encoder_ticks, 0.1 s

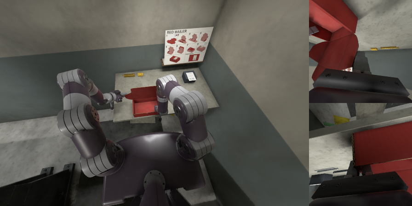R joints -17 44 54 89 15 -44 3, 451 -111 39, 60 0 -80, 0 100 0, 13. L joints 15 45 27 96 -70 -46 15, 538 161 159, 55 -55 -63, 71 71 0, 0. Torso joints 802. Base. Camera 10 -9 866, 50 -7 -86, -14 -99 0
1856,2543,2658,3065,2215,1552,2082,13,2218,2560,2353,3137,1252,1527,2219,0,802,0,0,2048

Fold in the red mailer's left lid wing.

1856,2549,2658,3060,2217,1552,2082,0,2216,2518,2406,3187,1335,1507,2139,0,802,0,0,2048
